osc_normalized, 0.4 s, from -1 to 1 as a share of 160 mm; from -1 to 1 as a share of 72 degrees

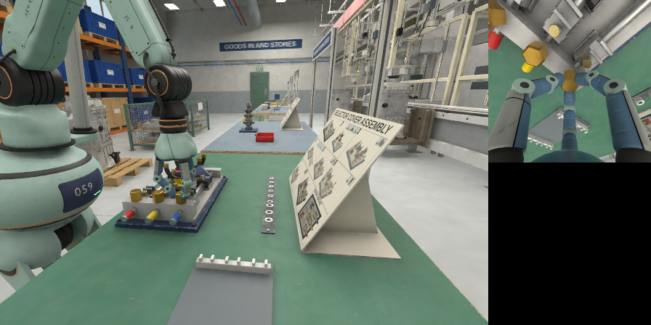R 416 -72 890, 0 -1 -100, 97 24 0, 18, tips 0 -16 146, 15 9 146, -15 8 146. Base. Camera 646 -556 1120, -14 95 -29, 99 14 -2

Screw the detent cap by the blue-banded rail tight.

[0.003, -0.004, -0.001, 0.003, -0.002, -0.584, 0.95, 0.000, 0.000, 0.000, 0.000, 0.000, 0.000, 0.000, 0.000, 0.000, 0.000, 0.000, 0.000]
